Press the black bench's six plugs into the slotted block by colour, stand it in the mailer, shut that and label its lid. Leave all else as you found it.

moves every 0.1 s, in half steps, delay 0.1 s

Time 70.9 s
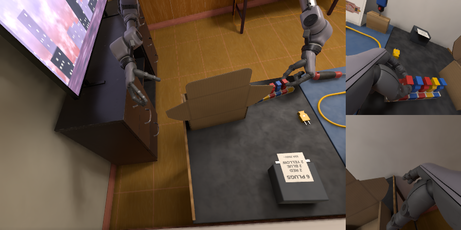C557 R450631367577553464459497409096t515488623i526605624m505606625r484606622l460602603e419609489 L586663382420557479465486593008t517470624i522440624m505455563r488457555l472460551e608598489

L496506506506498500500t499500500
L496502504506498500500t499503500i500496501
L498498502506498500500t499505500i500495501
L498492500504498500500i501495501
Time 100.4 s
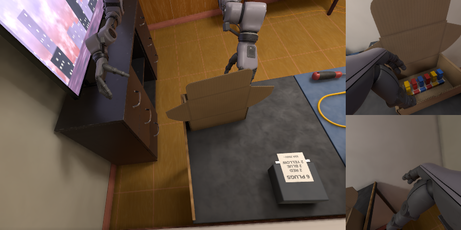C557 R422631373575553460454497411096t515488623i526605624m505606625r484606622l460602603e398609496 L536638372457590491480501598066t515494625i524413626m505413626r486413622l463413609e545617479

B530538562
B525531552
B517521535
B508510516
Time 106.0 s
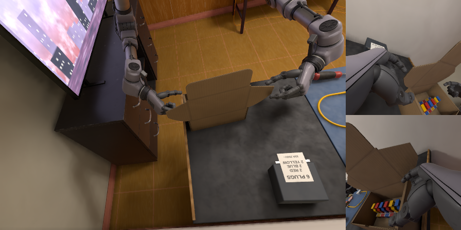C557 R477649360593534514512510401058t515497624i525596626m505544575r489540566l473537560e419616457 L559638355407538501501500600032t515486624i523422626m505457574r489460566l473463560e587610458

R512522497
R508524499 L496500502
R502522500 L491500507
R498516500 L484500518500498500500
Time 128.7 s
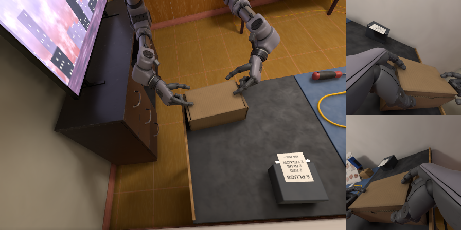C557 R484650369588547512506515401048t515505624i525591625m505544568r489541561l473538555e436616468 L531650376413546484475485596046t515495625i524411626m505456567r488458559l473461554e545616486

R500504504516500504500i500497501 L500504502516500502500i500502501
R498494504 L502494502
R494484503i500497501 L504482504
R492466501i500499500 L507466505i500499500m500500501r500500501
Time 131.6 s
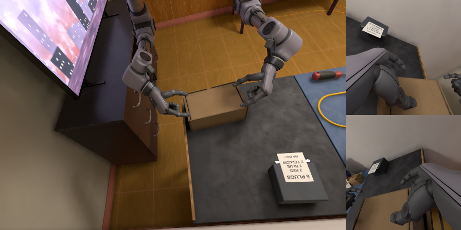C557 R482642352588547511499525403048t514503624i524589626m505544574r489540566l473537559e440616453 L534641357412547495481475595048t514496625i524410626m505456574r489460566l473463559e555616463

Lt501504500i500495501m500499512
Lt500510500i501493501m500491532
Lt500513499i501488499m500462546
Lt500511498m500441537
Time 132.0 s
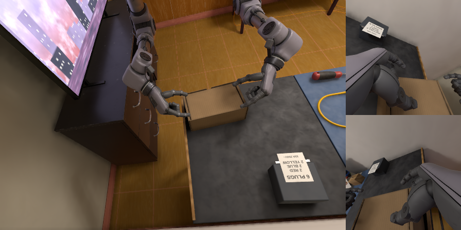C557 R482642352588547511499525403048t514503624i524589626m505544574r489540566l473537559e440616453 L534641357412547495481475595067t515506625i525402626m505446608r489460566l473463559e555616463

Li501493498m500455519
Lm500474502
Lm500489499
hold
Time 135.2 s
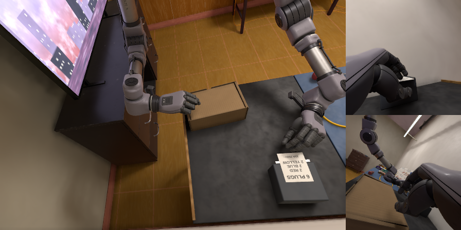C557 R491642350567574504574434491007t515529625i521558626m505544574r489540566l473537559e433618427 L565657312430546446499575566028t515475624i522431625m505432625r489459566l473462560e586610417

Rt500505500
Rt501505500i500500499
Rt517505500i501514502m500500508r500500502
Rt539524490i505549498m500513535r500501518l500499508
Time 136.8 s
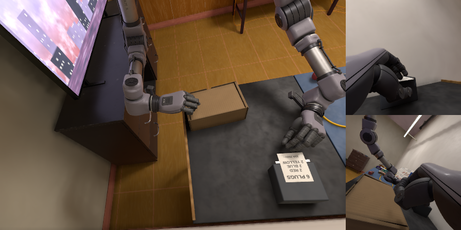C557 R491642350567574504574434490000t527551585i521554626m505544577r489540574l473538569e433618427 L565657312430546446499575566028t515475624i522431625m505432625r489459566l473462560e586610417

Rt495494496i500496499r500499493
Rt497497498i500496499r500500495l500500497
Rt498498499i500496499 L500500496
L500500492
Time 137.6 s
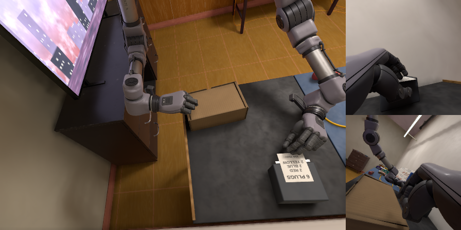C557 R491642350567574504574434490000t521544580i520548625m505543575r489540566l473538560e433618427 L565657308430546446499575566028t515475624i522431625m505432625r489459566l473462560e585608411

L501500474
L501500476
L499500482
L498500490
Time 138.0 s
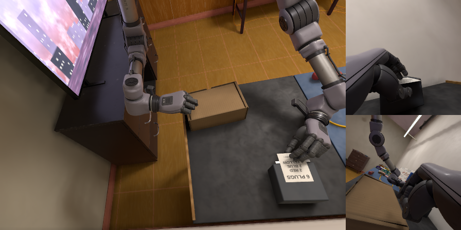C557 R491642350567574504574434490000t521544580i520548625m505543575r489540566l473538560e433618427 L565657303430546446499576566028t515475624i522431625m505432625r489459566l473462560e585605404

L500500496
hold
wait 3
L500502500
L502502500
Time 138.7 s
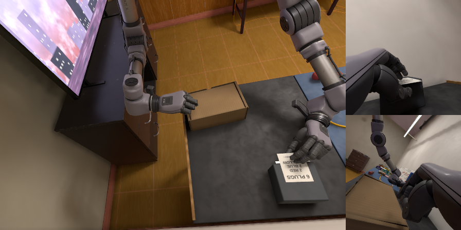C557 R491642350567574504574434490000t521544580i520548625m505543575r489540566l473538560e433618427 L565657302430546446499575566028t515475624i522431625m505432625r489459566l473462560e585604403

hold
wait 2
Lt500497500i500502500m500502500
Lt500494500i500505500m500505500
Lm500505500
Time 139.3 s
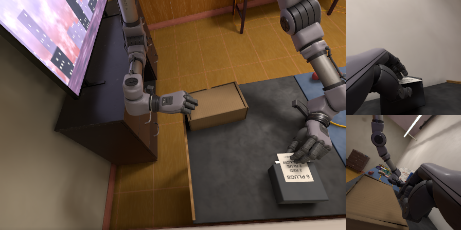C557 R491642350567574504574434490000t521544580i520548625m505543575r489540566l473538560e433618427 L565657302430546446499575566024t515472624i522433625m505434625r489459566l473462560e585604402

Lt500495500i500505500m500505500
Lt500496500i500505500
Lt500496500i500505500m500500499
Lt500496500i500505500m500500499
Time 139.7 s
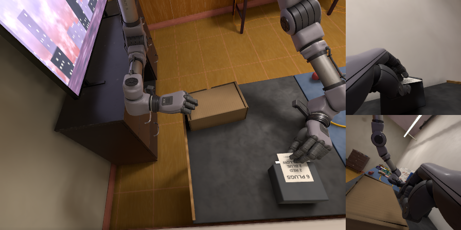C557 R491642350567574504574434490000t521544580i520548625m505543575r489540566l473538560e433618427 L566657302430546446499576566014t515467624i522439625m505437626r489459566l473462560e585604402

Lt500496500i500505500
Lt500496500i500505500
Lt500495500i499505500
Lt500495500i499505500
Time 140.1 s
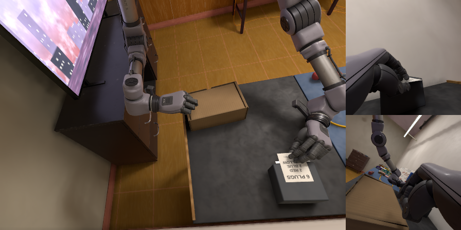C557 R491642350567574504574434490000t521544580i520548625m505543575r489540566l473538560e433618427 L565657302430546446499575566006t515462625i521445626m505436625r489459566l473462560e585604402

Lt500495500
Lt501496498i500503498m500502499l500500499
Lt501489495i499507497m500505498r500500498l500500498
Lt502484493i499510495m500508497r500500497l500500497
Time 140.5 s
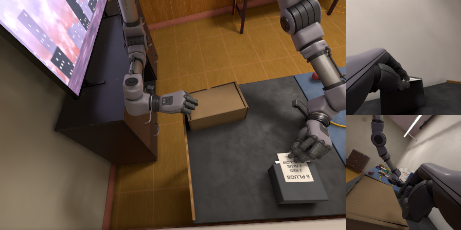C557 R491642350567574504574434490000t521544580i520548625m505543575r489540566l473538560e433618427 L565657302430546446499576566001t515458624i521447625m505437624r489459565l473462559e585604402

hold
Lt502489496r500500497l500500498
Lr500500497l500500498
Ll500500498
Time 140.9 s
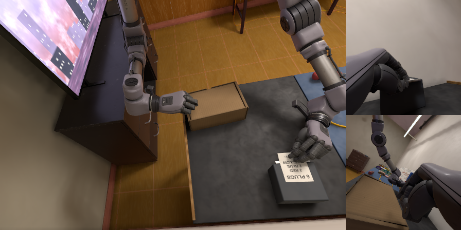C557 R491642350567574504574434490000t521544580i520548625m505543575r489540566l473538560e433618427 L565657302430546446499576565000t515457623i521447625m505439624r489459561l473462556e585604402

Lt502488495r500500497l500500498
hold
Lr500499497l500499498
L500498500
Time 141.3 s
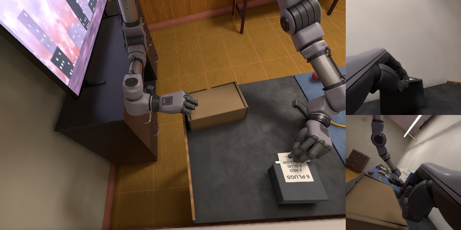C557 R491642350567574504574434490000t521544580i520548625m505543575r489540566l473538560e433618427 L565657302430546446499576565000t515457623i521447625m505439624r488459558l473462554e585604402

L500492498
L500484494t503488495r500499499l500499498
L500474490t503493497i499507497m500499500r500499499
L501464484i499508497m500497501r500499499
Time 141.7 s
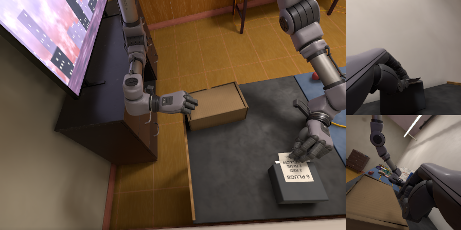C557 R491642350567574504574434490000t521544580i520548625m505543575r489540566l473538560e433618427 L565654301430546446499575566000t515457623i521447625m505443623r488458556l472461551e585606405

L501456480t502494498i499507498m500499501l500499499
L501448480t501498500i500504499m500499501
L499446486t501497499i500505498m500502499
L494446500500498500500t501494498
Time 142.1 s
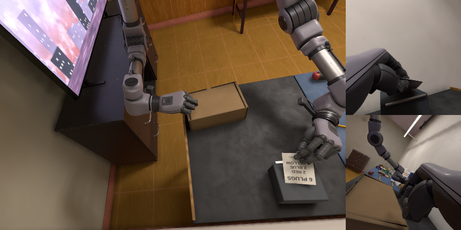C557 R491642350567574504574434490000t521544580i520548625m505543575r489540566l473538560e433618427 L566645298430546446499575566000t515457623i521447625m505440624r488457556l472460551e586607409

L485450517498496502500t501497499i500504499m500499500
L470460545496494504500t501496499
L457474566496492506500t502495498i500506498m500501500
L446486580496490506500t502496499i500504498m500501500
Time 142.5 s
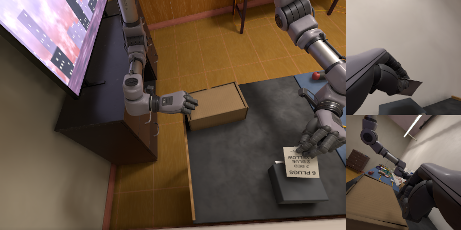C557 R491642350567574504574434490000t521544580i520548625m505543575r489540566l473538560e433618427 L562636303431545443496576565000t515458623i521447626m505440624r488457556l472460551e585612424

L440492585496488508500t502494498i500505498
L438496585494488508500t502492497i500506497m500501499
L438496585494488508500t502491497i499507497m500502499
L440498583496488508500t502493497
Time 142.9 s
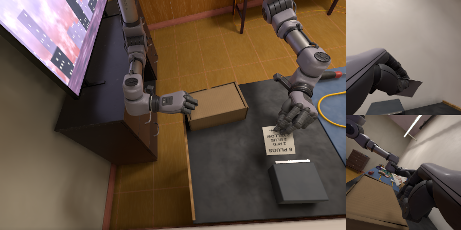C557 R491642350567574504574434490000t521544580i520548625m505543575r489540566l473538560e433618427 L548634323435539435486578561000t515457623i521447625m505440624r488457556l472460551e577616446

L442502581496488508500t502492497
L442504579494488506500t502494498
L444504578494490506500t502493498
L444506578496490508500t502491497i499508497m500502499
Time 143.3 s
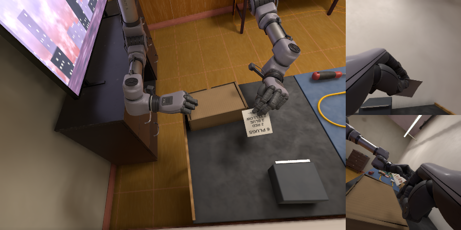C557 R491642350567574504574434490000t521544580i520548625m505543575r489540566l473538560e433618427 L538634337439535429478579557000t515457623i521447625m505441623r488457556l472460551e566615464

L446506576496490508500t502489496i499509497m500503499
L447508572496492506500i499509496
L449510568496494504500t502488495i499510496m500504498
L453514562498496504500
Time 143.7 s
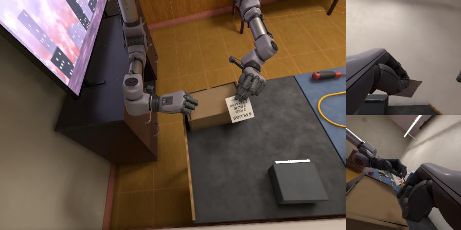C557 R491642350567574504574434490000t521544580i520548625m505543575r489540566l473538560e433618427 L525635354444530423470580553000t515457623i521447625m505441623r488457556l472460551e553611477

L460516552502498502500
L464518544504502502500t503489496
L470520535504502502500t502494498i499508497m500501500
L475524529506502502500
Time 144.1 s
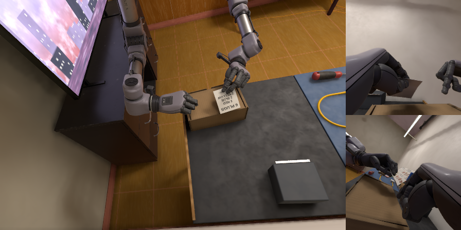C557 R491642350567574504574434490000t521544580i520548625m505543575r489540566l473538560e433618427 L518639364444530423468578554000t515457623i521447625m505442623r488457556l472460551e544607483

L477524521508502502500
L481522517508504502500
L485520513506502502500
L489518512504502502500
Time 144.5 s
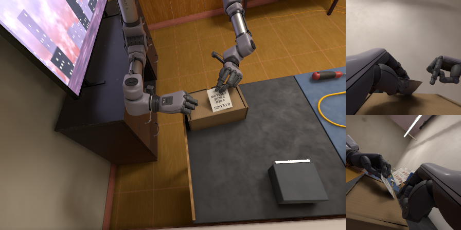C557 R491642350567574504574434490000t521544580i520548625m505543575r489540566l473538560e433618427 L514643367442533425468575558000t515457623i521448625m505441623r488457556l472460551e540605485

L492516508504502502500
L496512504
L498506502502500500500
hold
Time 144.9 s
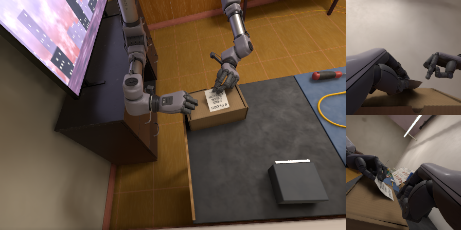C557 R491642350567574504574434490000t521544580i520548625m505543575r489540566l473538560e433618427 L512646369441534426468573560000t515457623i521448625m505441623r488457556l472460551e540605485

hold
L500502500
hold
hold
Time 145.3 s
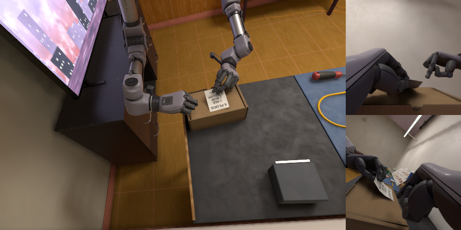C557 R491642350567574504574434490000t521544580i520548625m505543575r489540566l473538560e433618427 L512646369442534426468573560000t515457623i521448625m505441623r488457556l472460551e540605485

R510502502
R522504503
R542508506
R556512509
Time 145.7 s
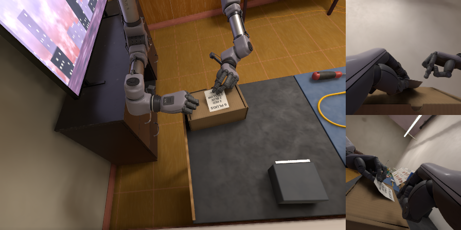C557 R495643351567574504574434490000t521544580i520548625m505543575r489540566l473538560e438619428 L512646369442534426468573560000t515457623i521448625m505441623r488457556l472460551e540605485

R566514511
R566516511
R556518511
R540518510 L500502500
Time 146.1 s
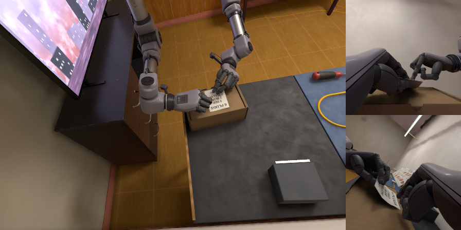C557 R508646353567574504574433490000t521544580i520548625m505543575r489540566l473538560e453619430 L512646369442534426468573560000t515457623i521448625m505441623r488457556l472460551e540605485

R524522509 L498504498
R510522506 L500504498
R500522504
R498518502 Lt503494498m500503499
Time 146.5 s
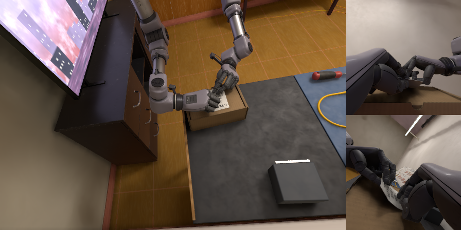C557 R511650355567574504574434490000t521544580i520548625m505543575r489540566l473538560e456618431 L512647369442534426467573560000t515457623i521448625m505441623r488457556l472460551e540606484

R500514500
R500512500
Ri500498499 Lt503492497
Ri500497499 Lm500501499
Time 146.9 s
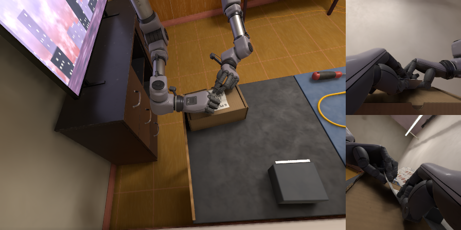C557 R511652355567574504574433491000t521544580i521550626m505543575r489540566l473538560e455618430 L512647369441534426468573560000t515457623i521448625m505442623r488457556l472460551e540606484

hold
Ri499494498 Lt502493498
Ri500495498 Lt502495499i500506498
Ri499494498 Lt501498499i500502499m500501500
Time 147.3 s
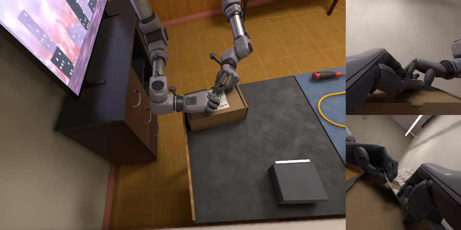C557 R511652355567574504574433491000t521544580i521550625m505543575r489540566l473538560e455618430 L512647369441534426468573560000t515458623i521448625m505442623r488457556l472460551e540606484

Lt500500499i500499500m500499500
Lt500501500
Ri500494498 Lt500501500i500499500m500498500
Li500499500
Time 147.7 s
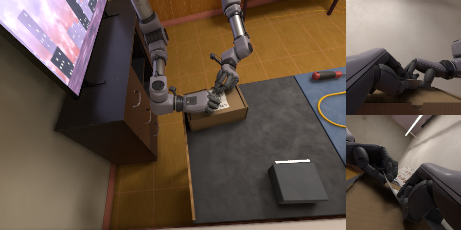C557 R511652355567574504574433491000t521544580i521549625m505543575r489540566l473538560e455618430 L512647369441534426468573560000t515458623i521446625m505442623r488457556l472460551e540606484

Ri499493497 Lt500504500i500497500m500497500
Lt500509500i501493500m500494501r500501503l500501502
Lt501511501i501492500m500494502r500502506l500501504
Lt501510501r500503507l500501505
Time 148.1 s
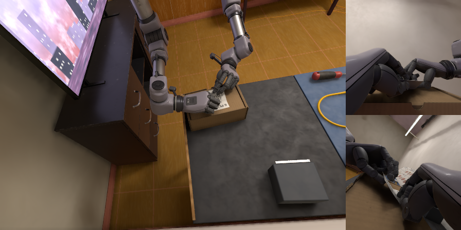C557 R511652355567574504574433491000t521544580i521549625m505543575r489540566l473538560e455618430 L512647369442534426468573560010t514464623i521442625m505437623r488458557l472461552e540606484

Ri499492497 L500498502t502508501m500499501r500501506l500501505
Lt503506501m500501501r500500504l500501504
L500496502m500502501l500501503
L502496504m500503500l500501502
